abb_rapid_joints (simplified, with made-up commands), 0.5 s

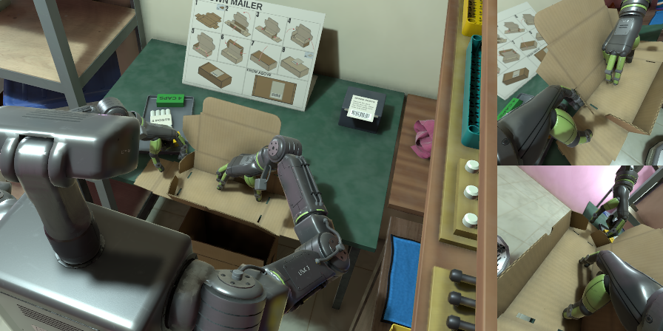R joints 51 21 -52 71 80 -72 -56, 522 -53 850, 1 2 -100, 5 100 2, 96, tips 15 -8 123, 24 103 125, 6 104 125, -10 40 66, -22 39 60. L joints 58 47 -69 90 80 -48 11, 524 148 884, -17 -25 -95, -85 52 1, 50, tips 15 -14 124, 23 -79 125, 7 -79 125, -10 -40 66, -21 -39 60. Torso joints 449. Base. Camera -257 -344 1889, 63 22 -75, 35 -94 2
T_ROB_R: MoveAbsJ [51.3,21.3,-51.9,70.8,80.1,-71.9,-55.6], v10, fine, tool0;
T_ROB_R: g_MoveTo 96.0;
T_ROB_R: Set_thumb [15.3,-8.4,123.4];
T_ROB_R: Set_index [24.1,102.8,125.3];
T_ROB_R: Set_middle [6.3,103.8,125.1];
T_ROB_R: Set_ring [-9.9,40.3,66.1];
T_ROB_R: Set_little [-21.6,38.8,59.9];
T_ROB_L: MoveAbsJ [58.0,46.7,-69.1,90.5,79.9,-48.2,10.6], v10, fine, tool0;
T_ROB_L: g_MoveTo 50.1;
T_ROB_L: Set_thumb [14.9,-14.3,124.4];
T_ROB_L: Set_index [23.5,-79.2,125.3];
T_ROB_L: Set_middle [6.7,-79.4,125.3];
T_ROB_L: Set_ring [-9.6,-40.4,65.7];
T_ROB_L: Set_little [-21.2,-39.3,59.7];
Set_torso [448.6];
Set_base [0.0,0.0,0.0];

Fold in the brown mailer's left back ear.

T_ROB_R: MoveAbsJ [51.1,20.5,-53.3,69.1,78.6,-72.1,-55.3], v30, fine, tool0;
T_ROB_R: g_MoveTo 82.2;
T_ROB_R: Set_thumb [15.9,-4.6,124.1];
T_ROB_R: Set_middle [5.5,99.1,127.2];
T_ROB_R: Set_ring [-10.0,39.7,66.3];
T_ROB_R: Set_little [-20.6,38.8,59.9];
T_ROB_L: MoveAbsJ [59.1,41.0,-71.3,89.2,77.0,-47.2,16.3], v150, fine, tool0;
T_ROB_L: Set_thumb [14.7,-14.2,124.4];
T_ROB_L: Set_index [24.4,-79.4,125.5];
T_ROB_L: Set_middle [6.7,-80.0,125.8];
T_ROB_L: Set_ring [-9.7,-40.0,66.2];
T_ROB_L: Set_little [-20.5,-38.8,59.8];
Set_base [0.0,0.1,0.0];
